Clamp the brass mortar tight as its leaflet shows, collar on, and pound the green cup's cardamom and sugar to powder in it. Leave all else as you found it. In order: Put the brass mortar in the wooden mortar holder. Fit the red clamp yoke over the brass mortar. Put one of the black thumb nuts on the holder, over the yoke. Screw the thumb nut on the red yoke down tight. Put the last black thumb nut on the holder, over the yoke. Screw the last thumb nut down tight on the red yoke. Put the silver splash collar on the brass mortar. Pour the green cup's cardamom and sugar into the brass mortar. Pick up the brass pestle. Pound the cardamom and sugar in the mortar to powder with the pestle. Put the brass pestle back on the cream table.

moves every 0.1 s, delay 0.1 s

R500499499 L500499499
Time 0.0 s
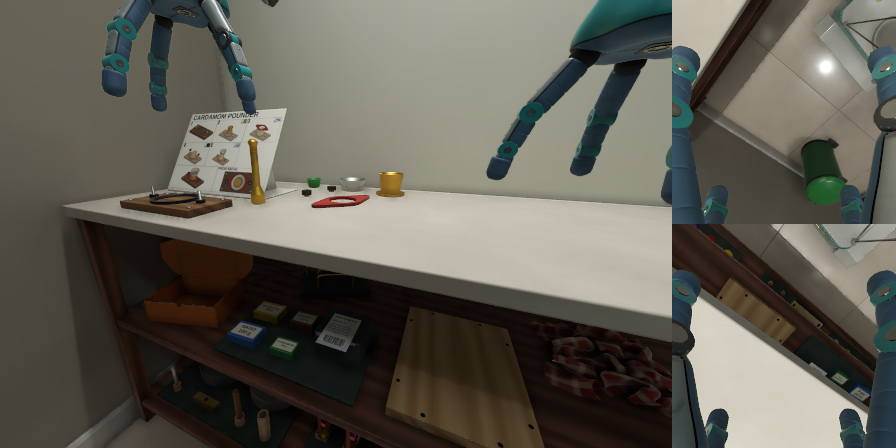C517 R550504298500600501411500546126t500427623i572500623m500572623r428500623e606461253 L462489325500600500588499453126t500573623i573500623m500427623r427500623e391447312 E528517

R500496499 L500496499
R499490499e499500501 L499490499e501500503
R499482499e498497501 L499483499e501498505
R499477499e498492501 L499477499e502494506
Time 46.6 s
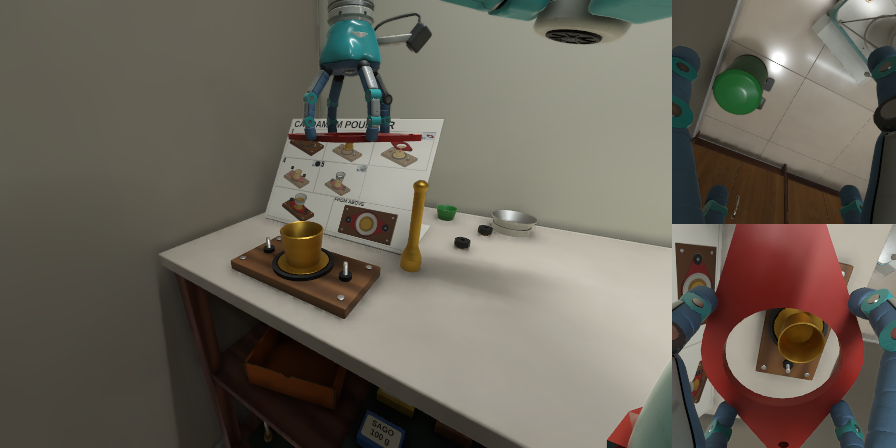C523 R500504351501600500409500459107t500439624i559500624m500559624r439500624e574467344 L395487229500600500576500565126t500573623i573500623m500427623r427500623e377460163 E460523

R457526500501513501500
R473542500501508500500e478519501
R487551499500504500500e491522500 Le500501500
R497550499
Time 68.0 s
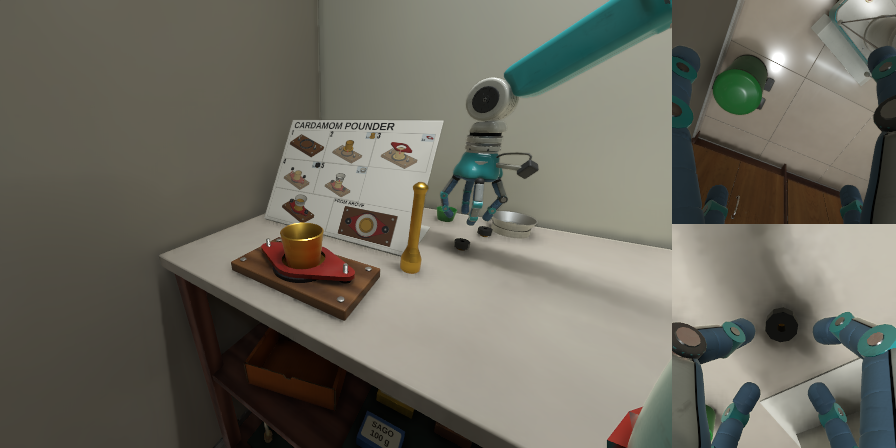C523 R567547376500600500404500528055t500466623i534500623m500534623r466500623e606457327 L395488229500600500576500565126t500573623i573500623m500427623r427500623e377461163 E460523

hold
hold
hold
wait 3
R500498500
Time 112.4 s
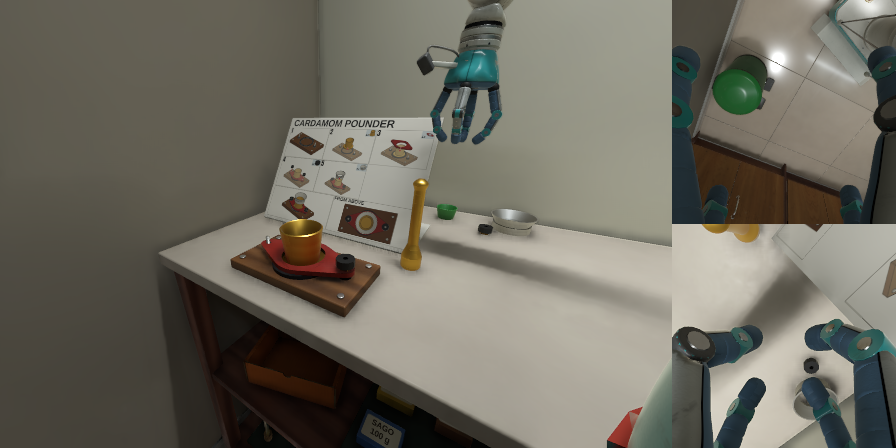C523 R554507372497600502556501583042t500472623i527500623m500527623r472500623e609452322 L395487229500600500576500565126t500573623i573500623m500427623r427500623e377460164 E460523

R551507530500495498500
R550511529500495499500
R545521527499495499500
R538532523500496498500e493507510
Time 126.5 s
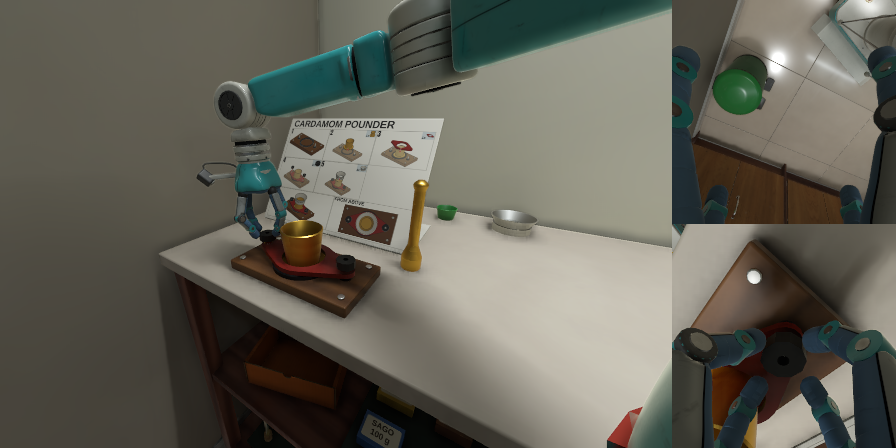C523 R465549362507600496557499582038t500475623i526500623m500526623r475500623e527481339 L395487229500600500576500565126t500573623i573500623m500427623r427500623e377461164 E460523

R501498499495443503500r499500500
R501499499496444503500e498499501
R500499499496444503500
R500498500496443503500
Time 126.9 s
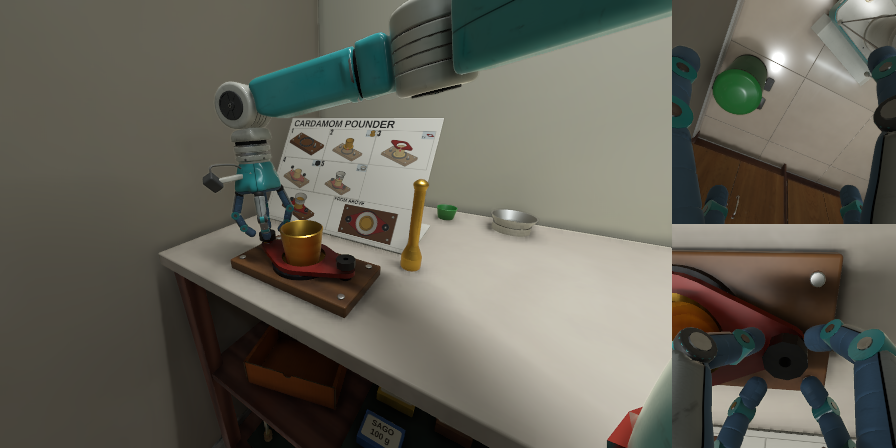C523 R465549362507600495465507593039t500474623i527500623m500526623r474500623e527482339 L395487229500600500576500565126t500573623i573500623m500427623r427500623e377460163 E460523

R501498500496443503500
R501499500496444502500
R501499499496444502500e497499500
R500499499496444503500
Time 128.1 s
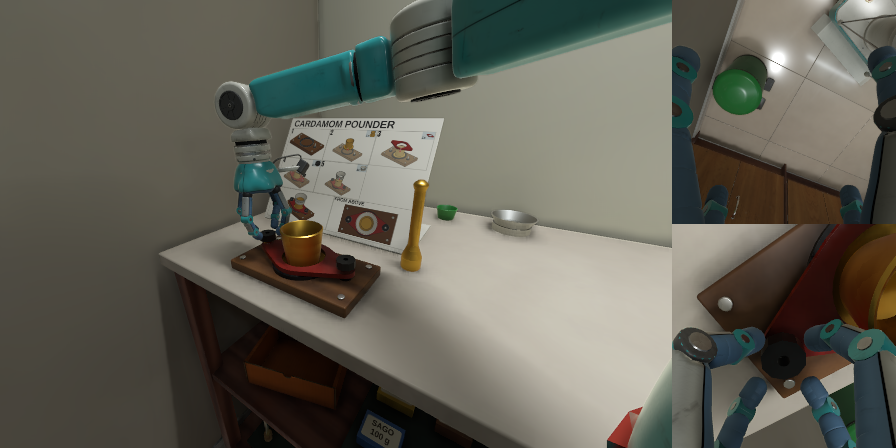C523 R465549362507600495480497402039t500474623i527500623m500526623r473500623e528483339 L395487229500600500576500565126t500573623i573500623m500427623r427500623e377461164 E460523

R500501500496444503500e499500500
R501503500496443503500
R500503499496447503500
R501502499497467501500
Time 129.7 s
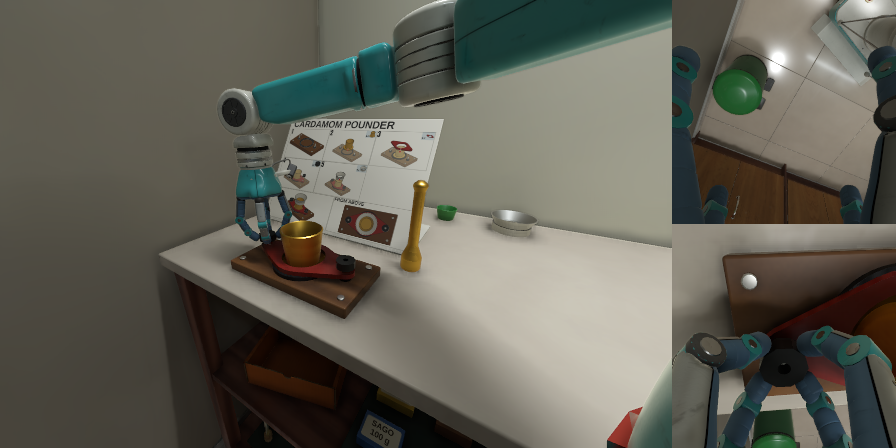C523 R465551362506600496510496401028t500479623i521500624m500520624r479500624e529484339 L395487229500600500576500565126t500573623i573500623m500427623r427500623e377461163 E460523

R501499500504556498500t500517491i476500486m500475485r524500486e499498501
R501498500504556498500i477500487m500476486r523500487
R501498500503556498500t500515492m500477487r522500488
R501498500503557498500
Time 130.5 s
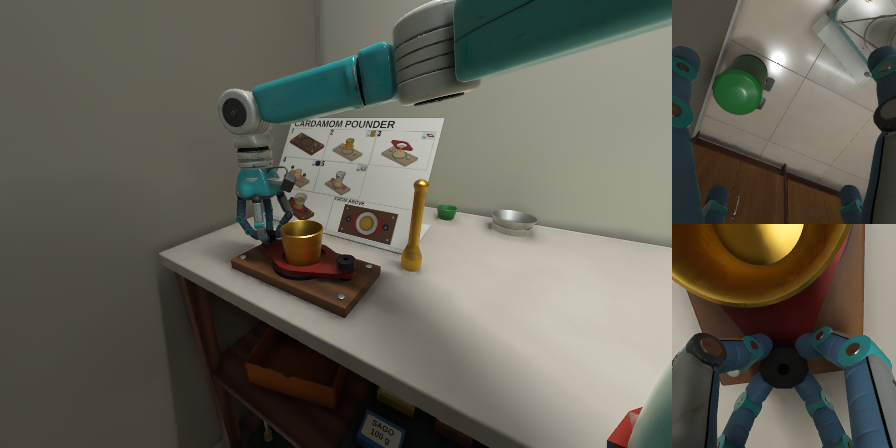C523 R465551362505600496400505491025t500480623i519500623m500519622r481500622e529484339 L395487229500600500576500565126t500573623i573500623m500427623r427500623e377460164 E460523

R501498499503556498500e500497500
R501498499503556498500
R501498499503556497500
R501498499503556497500
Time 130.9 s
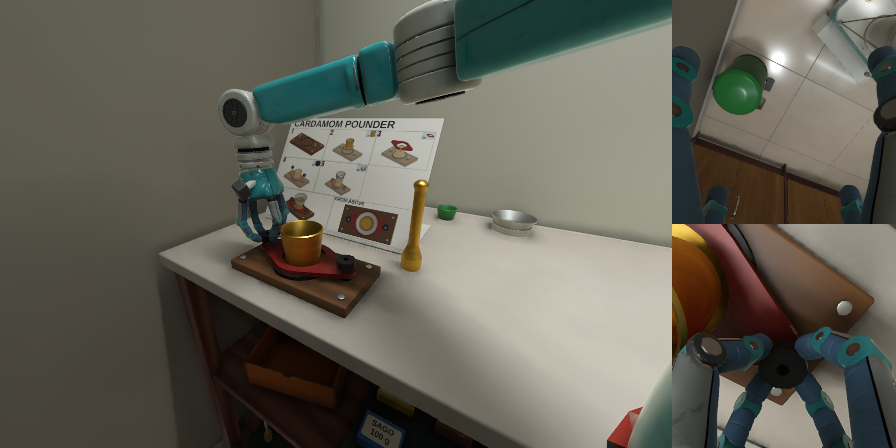C523 R465552362505600497436506577025t500480623i519500622m500519622r480500623e529484339 L395487229500600500576500565126t500573623i573500623m500427623r427500623e377461163 E460523

R501498499503556498500e500498500
R501498499503557498500
R501498499503557497500
R501498499503556497500i479500489m500478489r523500487
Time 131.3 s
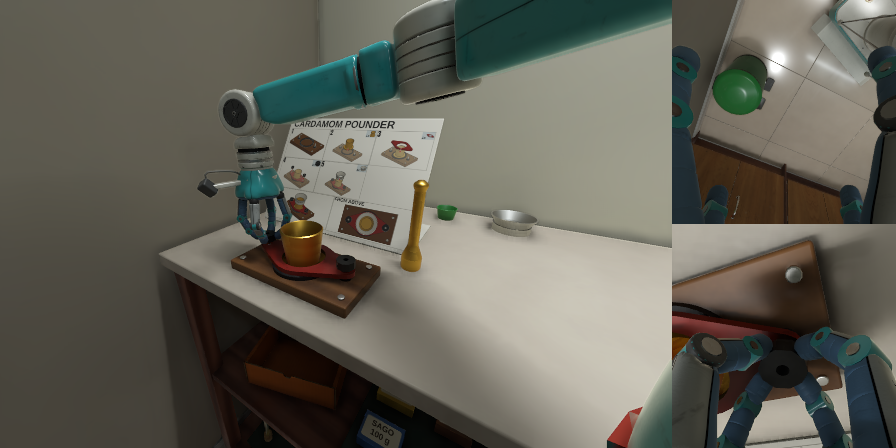C523 R465552362505600497516503599025t500480623i519500622m500519622r480500623e529484339 L395487229500600500576500565126t500573623i573500623m500427623r427500623e377461163 E460523

R501498499503556498500e498498501
R501498499503556498500
R501498499503555497500
R501498499503556497500
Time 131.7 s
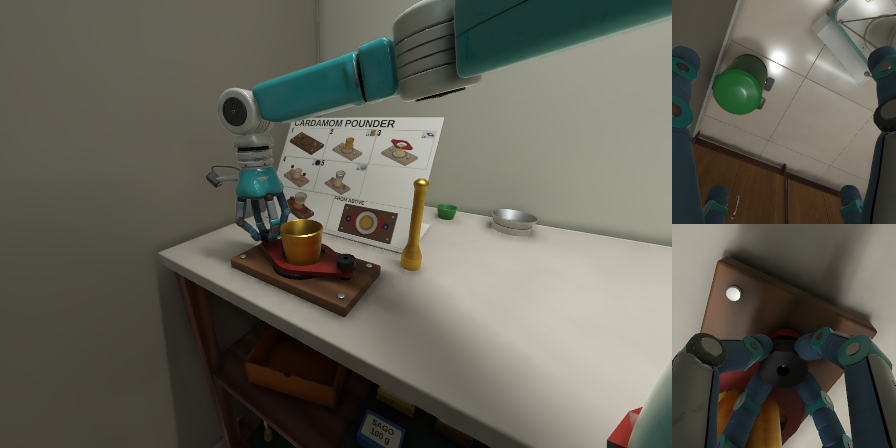C523 R465551362505600497579498562025t500481623i519500622m500519623r480500623e529483339 L395487229500600500576500565126t500573623i573500623m500427623r427500623e377460164 E460523

R500498499503553498500e499498499
R500498499502533499500
Rt500516492i479499489m500477487
hold
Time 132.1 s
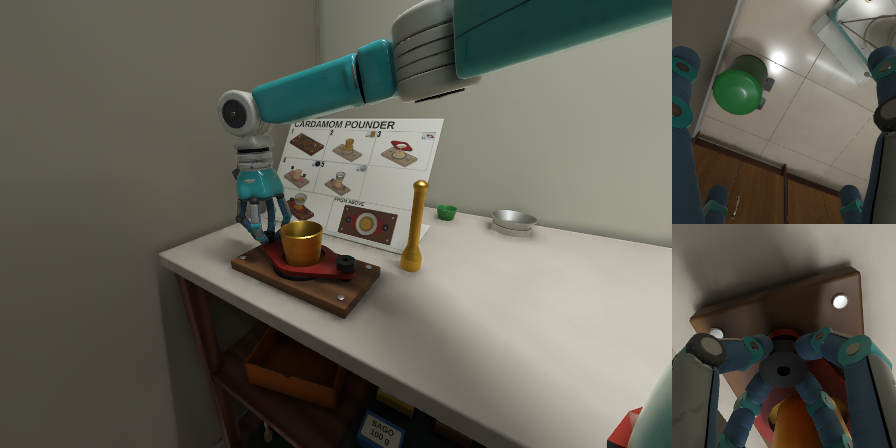C523 R465552362505600497600495495025t500481622i519500622m500519623r480500623e528483339 L395487229500600500576500565126t500573623i573500623m500427623r427500623e377461163 E460523

hold
R501497499499499499500t500512494i484500492m500482491r518500490
R500496499498495498500t500504498i494500498m500493497r507500497
R500494499497475499500t500499500i501500500m500501500r499500500
R501492499496454502500t500498500i502500500m500502500r498500500
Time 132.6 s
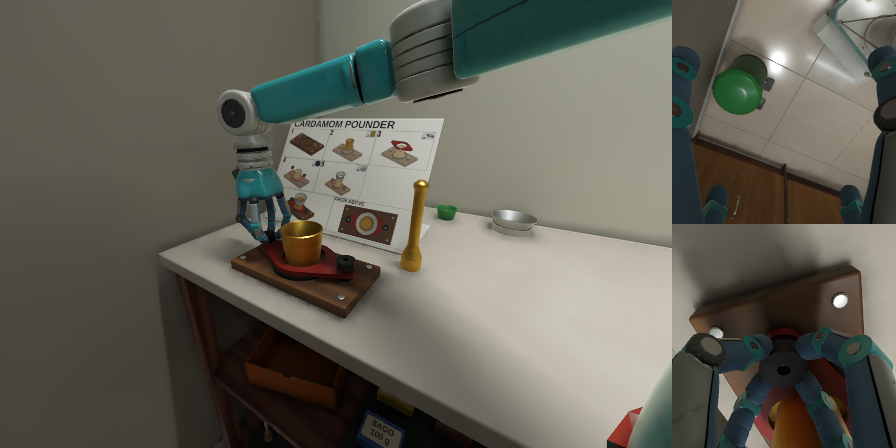C523 R465552362506600496600494497025t500481622i519500622m500519623r480500623e527483339 L395487229500600500576500565126t500573623i573500623m500427623r427500623e377461163 E460523

R501491499496445503500t500497500i503500500m500503500r497500500
R501493499496444503500t500496500i503500500m500504500r496500500e501496501
R501497500496444502500t500496500i504500500m500505500r496500500e499498500
R500499500496444502500
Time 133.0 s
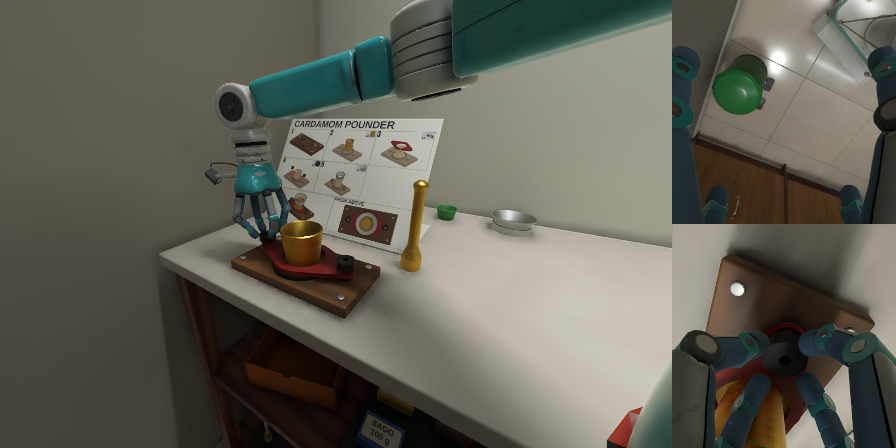C523 R465549362507600496573498568032t500477623i523500623m500523623r477500623e528482339 L395487229500600500576500565126t500573623i573500623m500427623r427500623e377461163 E460523

R500499499495444503500r498500500
R501499499495444503500
R501499500496444503500e499499500
R500499499496443503500
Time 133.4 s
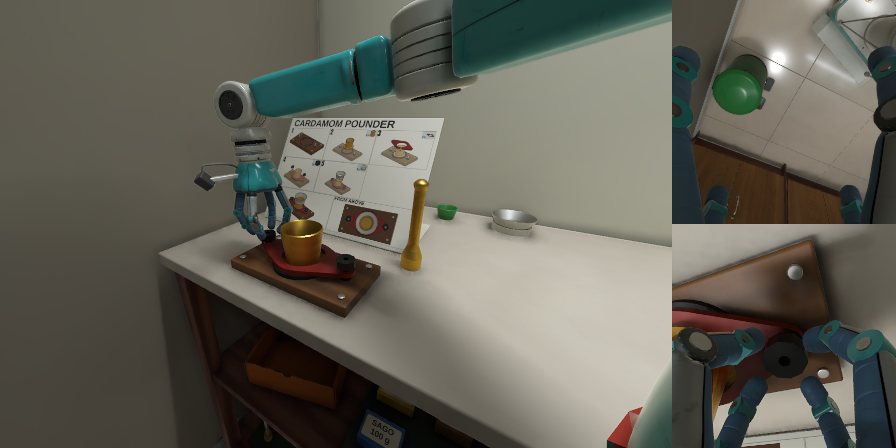C523 R465549362507600495507504600039t500474623i526500623m500526623r474500623e528483339 L395487229500600500576500565126t500573623i573500623m500427623r427500623e377460164 E460523

R500498499496443503500t500499501
R501499499496444502500
R501499500496444502500
R500498499495443503500e499498500
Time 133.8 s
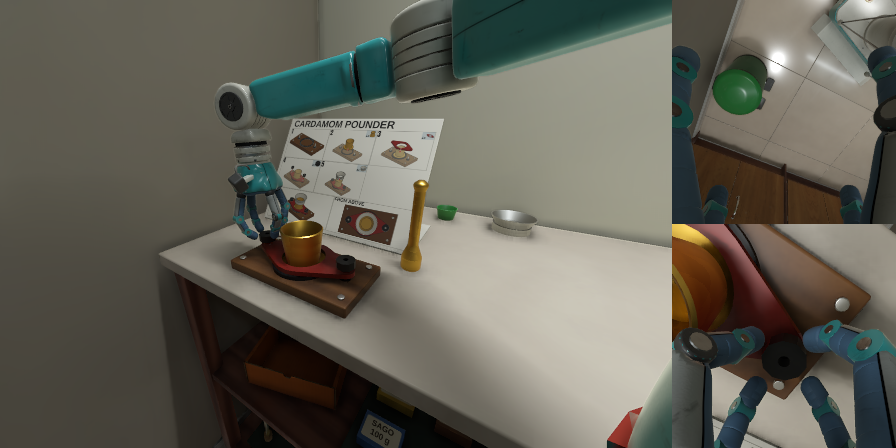C523 R465549362507600496422508562040t500473623i526500623m500526623r474500623e528484339 L395487229500600500576500565126t500573623i573500623m500427623r427500623e377461163 E460523

R501498499495443503500
R501498500496444503500
R501499500496444503500
R500498499496444503500
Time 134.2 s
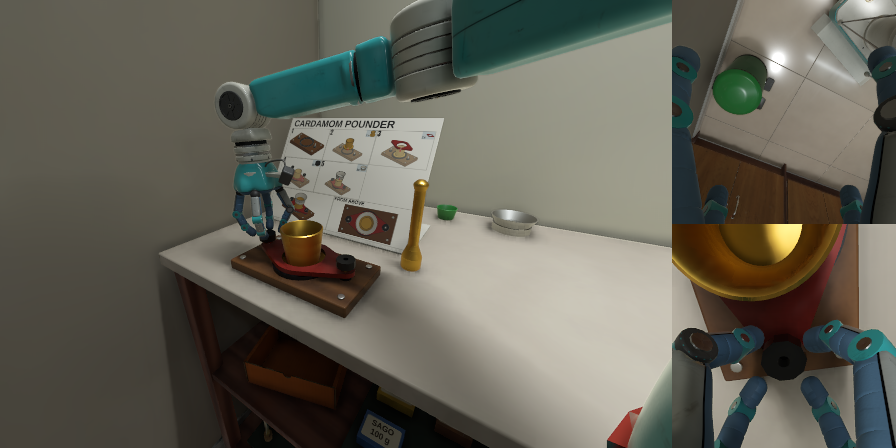C523 R465549362507600495402506481040t500473624i526500623m500526623r474500623e528483339 L395487229500600500576500565126t500573623i573500623m500427623r427500623e377461163 E460523

R500498499496443503500e499498500
R500499499496443502500
R501498500496444503500
R501499499495444503500
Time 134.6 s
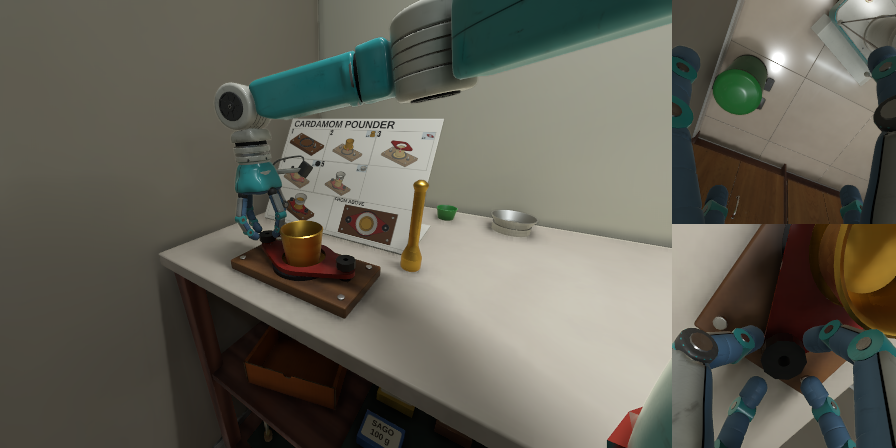C523 R465549362508600496450500413040t500473624i526500623m500526623r474500623e527484339 L395487229500600500576500565126t500573623i573500623m500427623r427500623e377461163 E460523

R501500500496443503500
R500502499496443503500e498500500
R500503499496444503500
R501504500496448503500
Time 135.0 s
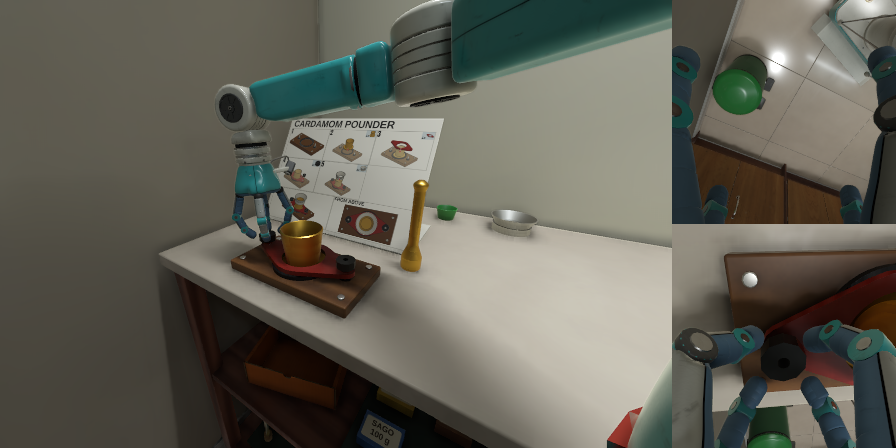C523 R465550362507600495533493406040t500473624i526500623m500526623r474500623e527484339 L395487229500600500576500565126t500573623i573500623m500427623r427500623e377461163 E460523

R501502499497467502500
R501500499499488500500
hold
hold
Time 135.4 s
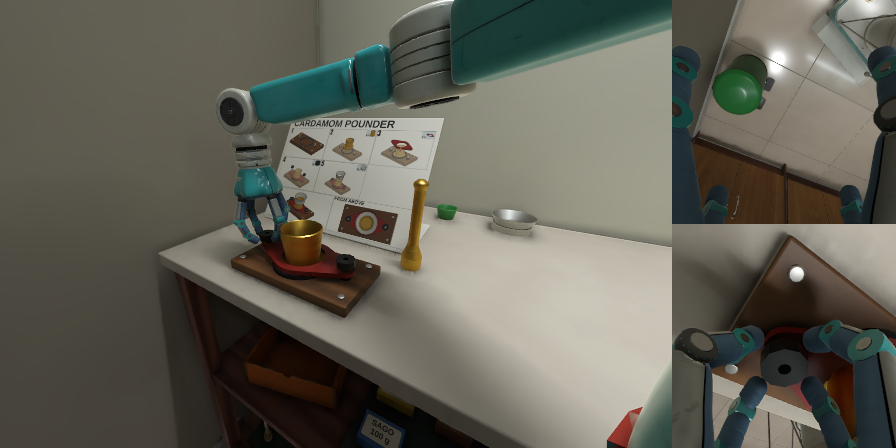C523 R465551362507600495574491433040t500473624i526500623m500526623r474500623e527485338 L395487229500600500576500565126t500573623i573500623m500427623r427500623e377460163 E460523

R501498500501502501500t500506500i497500501m500495500r505500500
R501498500501504501500i496500501r506500500
R501499499501505500500t500506500m500494500
R500499499501509500500t500506500i494500500m500494500r506500500
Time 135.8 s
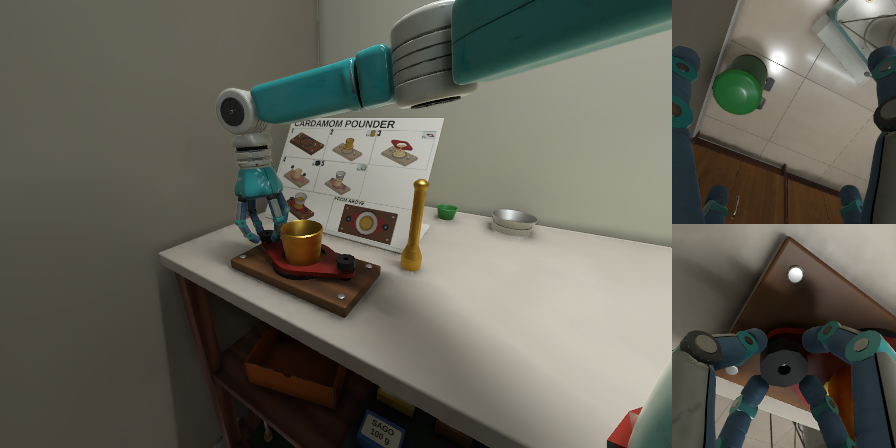C523 R465551362507600496573492432033t500477624i524500623m500524623r476500624e528485339 L395487229500600500576500565126t500573623i573500623m500427623r427500623e377460164 E460523

R500499499502526499500t500502500i494500500m500494500r506500500
R501499500503545498500t500502499i498500499m500498499r502500499e499498500
R501499499504554498500t500508496i489500495m500489495r511500495
R501499500504556498500t500515492i480500489m500481489r519500489
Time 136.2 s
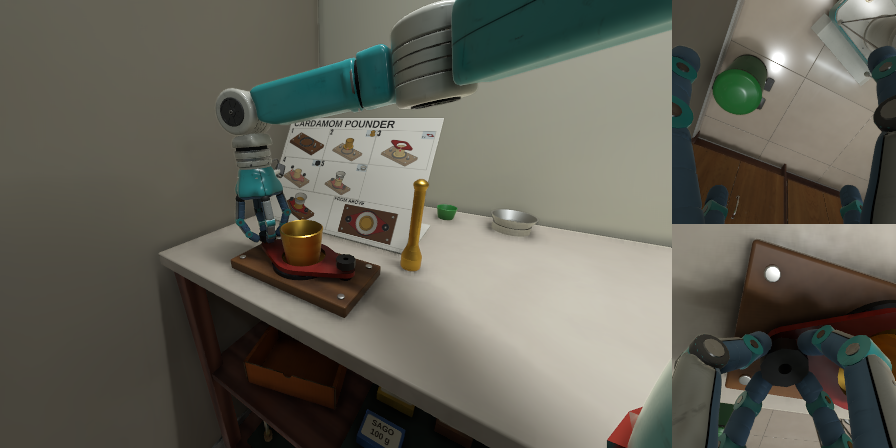C523 R465551362507600496541493409028t500479624i522500624m500520624r479500624e528485339 L395487229500600500576500565126t500573623i573500623m500427623r427500623e377460164 E460523

R501499500504557498500t500517491i478500488m500479488r522500488
R501498499504557497500t500516492m500479489e497498500
R501498499504556497500
R501498499504555497500t500518491i477500487m500477488r523500487
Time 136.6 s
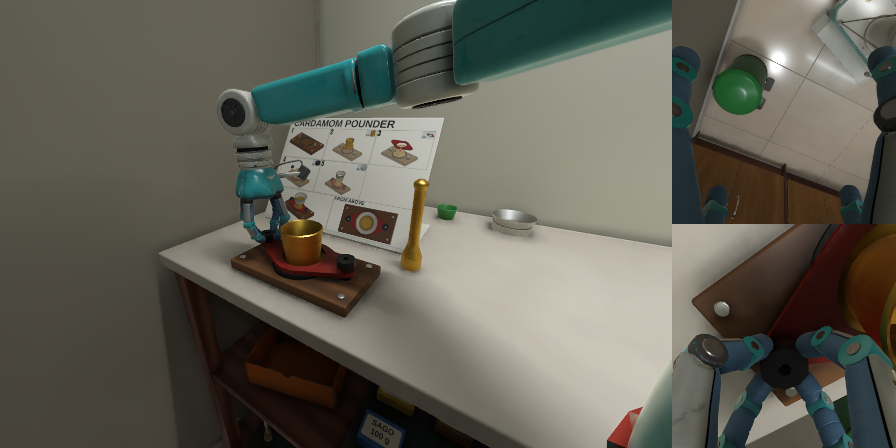C523 R465551362506600496458499409025t500481623i520500623m500519622r481500623e528485339 L395487229500600500576500565126t500573623i573500623m500427623r427500623e377460163 E460523

R501498499504556498500i476500487r524500487
R501498499504556498500e498498501
R501498499504556497500
R501498499504556497500
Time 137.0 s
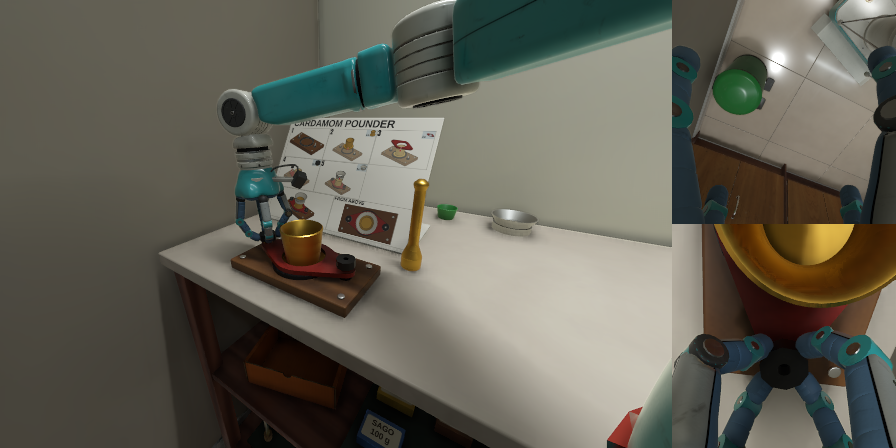C523 R465551362506600496405505471025t500481623i520500623m500519622r481500623e528484339 L395487229500600500576500565126t500573623i573500623m500427623r427500623e377460163 E460523

R501498499504556497500
R501498499504556497500
R501498499504556497500e499498499
R501498499504556497500
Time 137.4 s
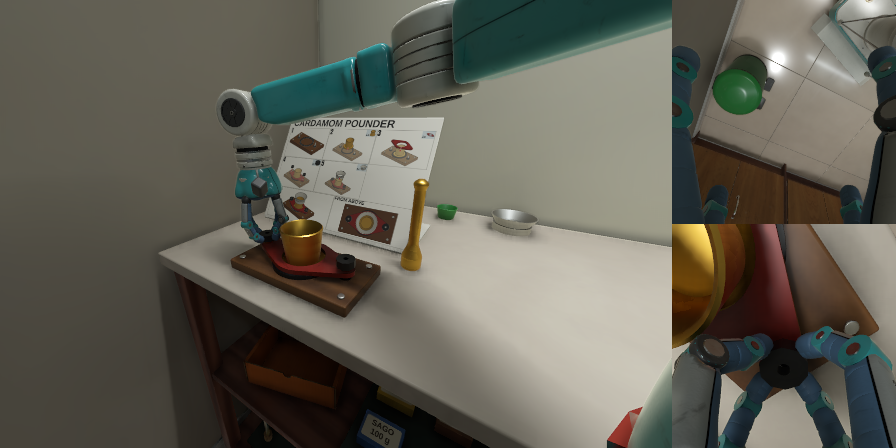C523 R465551362506600496415507552025t500481623i520500623m500519622r481500623e528485339 L395487229500600500576500565126t500573623i573500623m500427623r427500623e377460163 E460523

R501498499504556497500
R501498499503556497500e500498499
R501498499503556498500
R501498499504556497500t500518490i478499488r525499486
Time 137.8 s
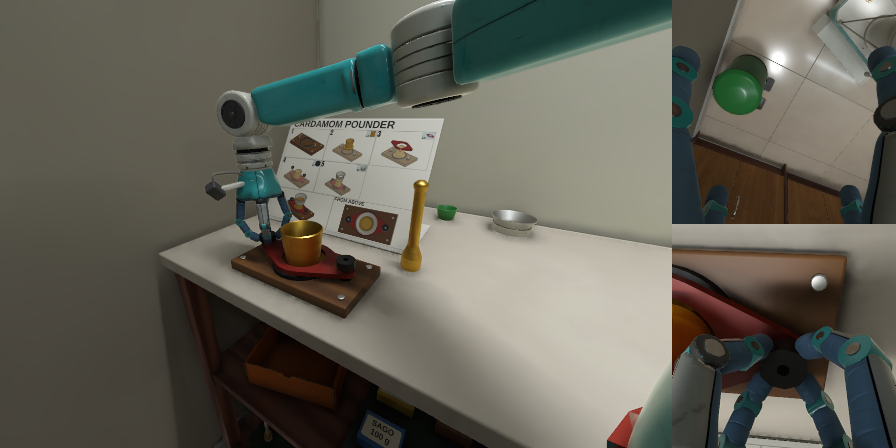C523 R465552362506600496484505599025t500481623i519500622m500519622r480500623e528484339 L395487229500600500576500565126t500573623i573500623m500427623r427500623e377461163 E460523

R501498499504556497500
R501498499503556497500e497498500
R501498499503557497500
R501498499504556497500
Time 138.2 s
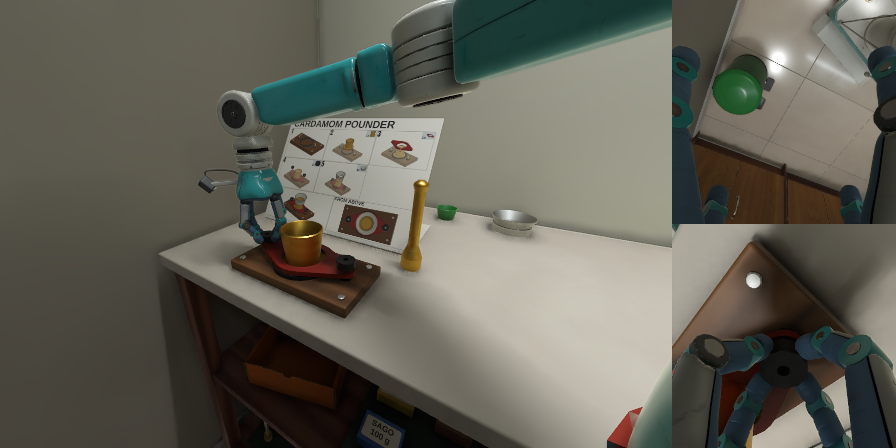C523 R465552362506600496563499577025t500481623i519500622m500519623r480500623e528484339 L395487229500600500576500565126t500573623i573500623m500427623r427500623e377461163 E460523

R501498499504556497500
R501498499503552498500
R501498499502532499500
R501498499501512499500
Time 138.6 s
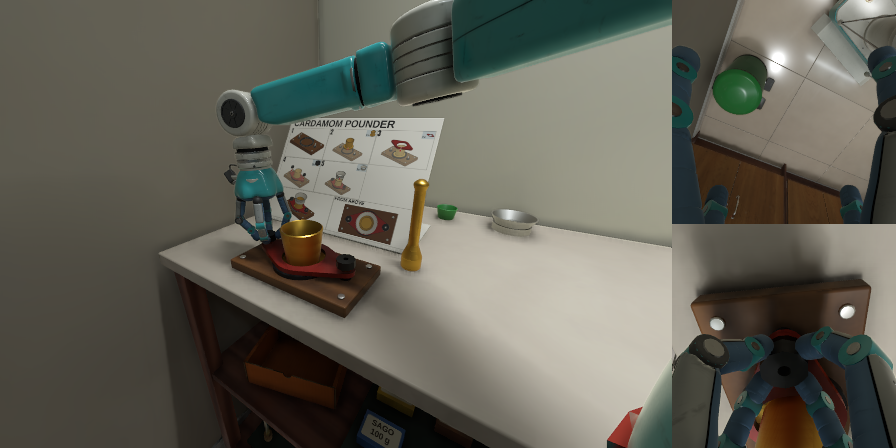C523 R465552362506600496600494506025t500481623i519500622m500519623r480500623e528484339 L395487229500600500576500565126t500573623i573500623m500427623r427500623e377460163 E460523

hold
Ri478499489m499476487r525499485
Rt500514494i483499493m499482491r520499490
R501497499499499500500t500505498i494500498m500493497r507500497
R501496499498494499500t500499500i501500500m500501500r499500500
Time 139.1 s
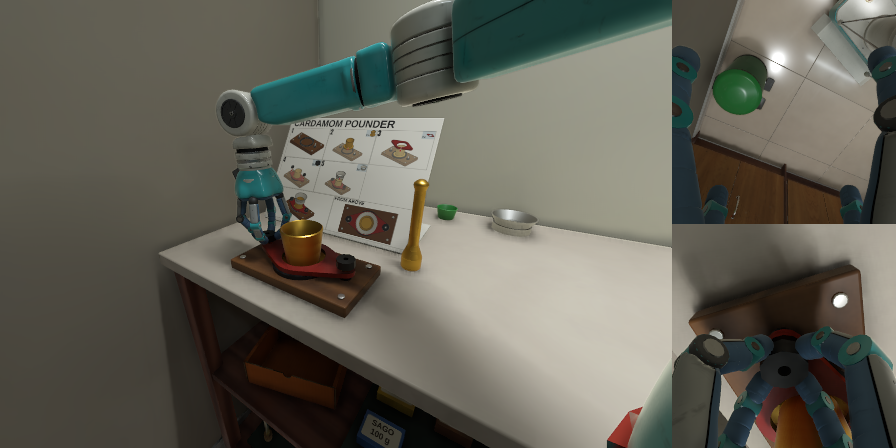C523 R465552362506600496600493495025t500481623i520500622m500519623r480500623e528484339 L395487229500600500576500565126t500573623i573500623m500427623r427500623e377460163 E460523

R501494499497474500500t500498500i502500500m500502500r498500500e497495499
R500492499497454502500t500497500i503500500m500503500r497500500e500494500
R500492499496446503500t500497499i503500499m500504499r496500499e501497500
R501495499495444503500t500495499i505500500m500505500r495500500e499499501
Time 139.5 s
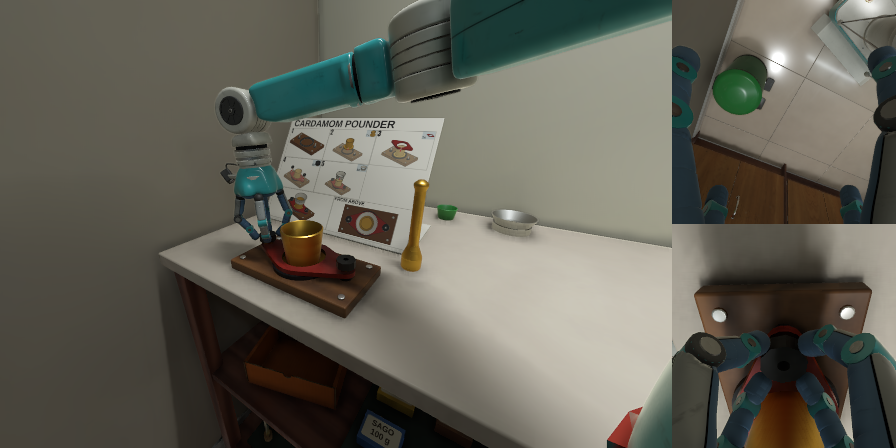C523 R465550362507600496595494532031t500478624i522500623m500522623r478500624e527483339 L395487229500600500576500565126t500573623i573500623m500427623r427500623e377461163 E460523

R501498500495444503500m500504500r496500500
R500499500496443503500t500498500i502500501
R500498499496444503500
R501498499496444503500
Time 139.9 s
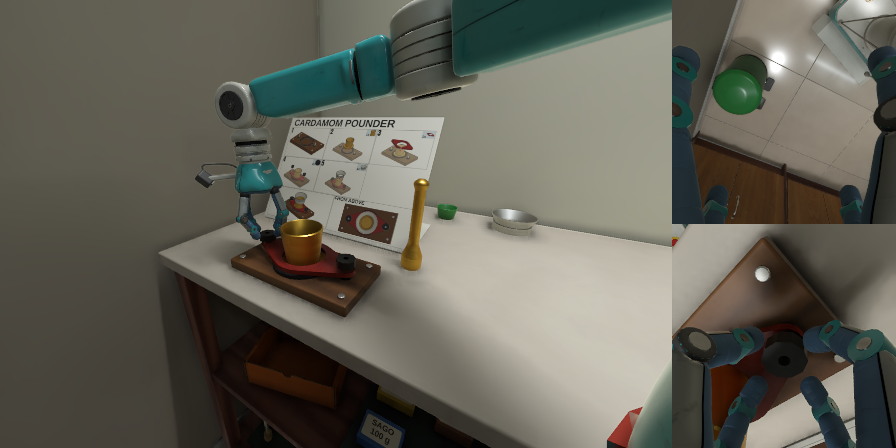C523 R465549362507600495548501588039t500473623i526500623m500526623r474500623e528483339 L395487229500600500576500565126t500573623i573500623m500427623r427500623e377460163 E460523

R501499500496444503500e499499500
R501499500496443502500
R500498499496443502500
R500499499495443503500
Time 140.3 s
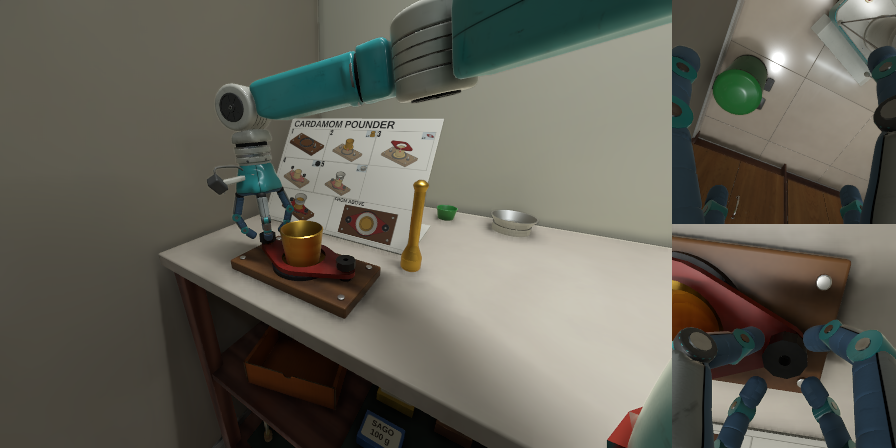C523 R465550362507600496455507589040t500474623i526500623m500527623r473500624e528483339 L395487229500600501576500565126t500573623i573500623m500427623r427500623e377461163 E460523

R500498499495444503500
R501499499496444503500e499498501
R501499499496444503500
R501498500496444503500
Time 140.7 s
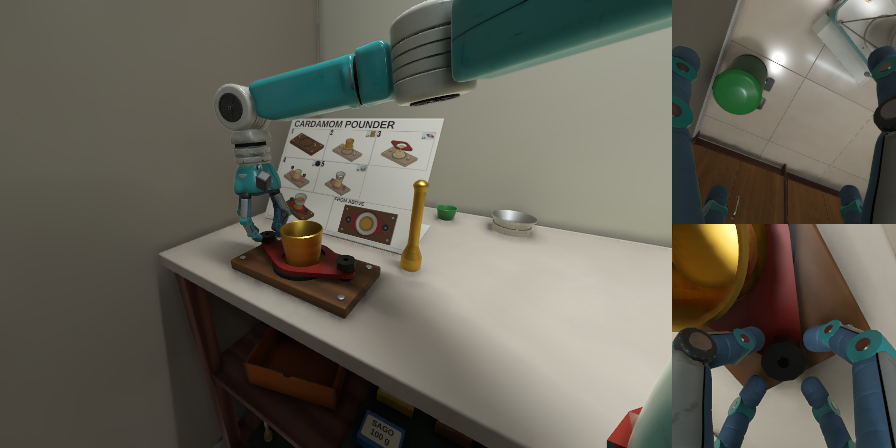C523 R465550362507600495403508524040t500474623i526500623m500527623r473500624e527484339 L395487229500600500576500565126t500573623i573500623m500427623r427500623e377461163 E460523

R501498500496443503500
R500498500496443503500
R500499499496444502500e498499499
R500499499496444502500
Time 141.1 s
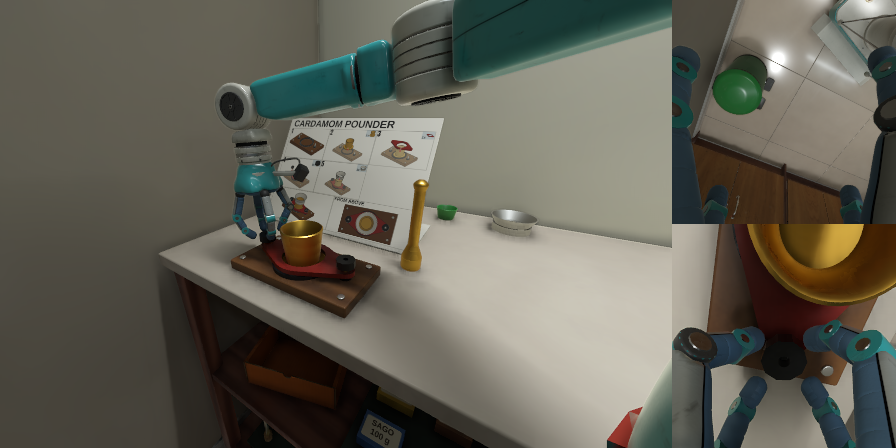C523 R465549362507600496418503442040t500474623i526500623m500527623r473500624e528484339 L395487229500600500576500565126t500573623i573500623m500427623r427500623e377461163 E460523

R501498500496443503500
R501499499495443503500
R501500499495444503500e499499500
R500501499496444503500
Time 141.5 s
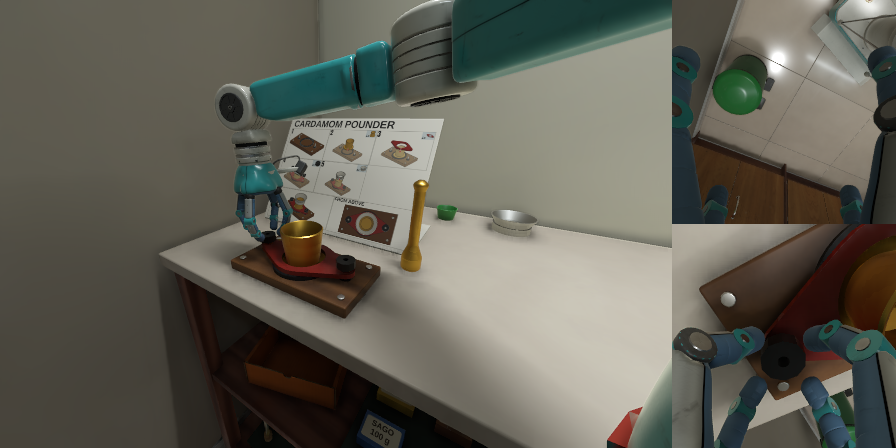C523 R465550362507600496480497402040t500474623i526500623m500527623r473500624e528485339 L395487229500600500576500565126t500573623i573500623m500427623r427500623e377461163 E460523

R500503500496443503500
R501505499496447502500
R501503500498468502500
R500499500499489501500
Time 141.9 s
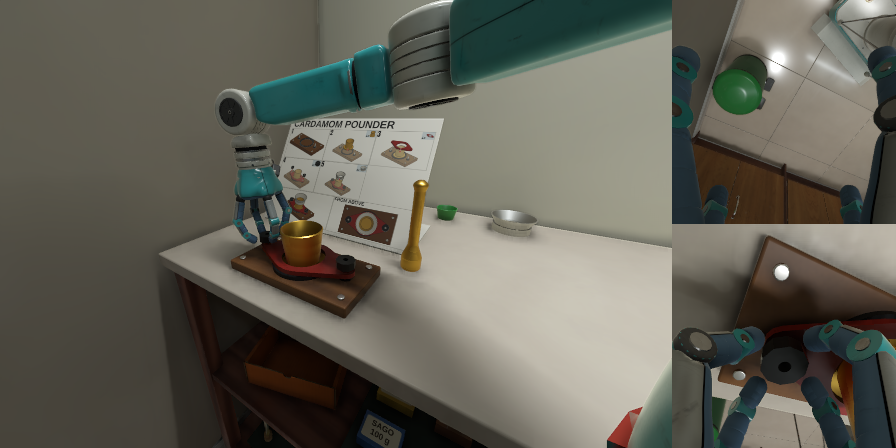C523 R465552362508600495567491427040t500474623i526500623m500527623r473500624e527486338 L395487229500600500576500565126t500573623i573500623m500427623r427500623e377461163 E460523

R501498499
hold
hold
R500498500501501500500t500504500i495500500m500496500r505500500
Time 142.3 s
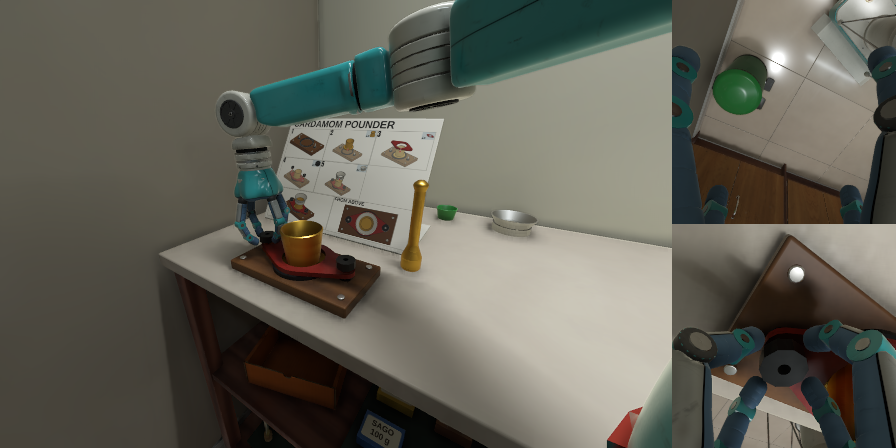C523 R465552362508600495574491434040t500474623i526500623m500527623r473500624e527486338 L395487229500600500576500565126t500573623i573500623m500427623r427500623e377461163 E460523

R500498500501503500500t500505500m500495500r506500500
R500498499500505500500i494500500m500495500r506500500
R501499499500509500500t500505500i494500500m500495500r506500500
R501499499502526499500t500505500i494500500m500495500r506500500
